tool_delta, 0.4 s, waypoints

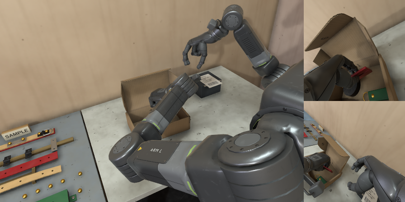R 128 411 813, -22 96 -16, -73 -5 68, 40, tips 15 19 124, 24 74 126, 6 74 125, -10 40 66, -21 39 60. L -15 570 735, -13 98 13, 69 18 -70, 4, tips 15 -35 124, 24 -54 125, 6 -54 125, -10 -43 56, -22 -42 51. Base. Camera 658, -6 58 81, 100 10 0

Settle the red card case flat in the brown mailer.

R500500500500500500501t500499500i500500500m500500500r500500500l500500500 L518496503519508525496t503487496i498507497m500505497r500501500l501501501 B500500500
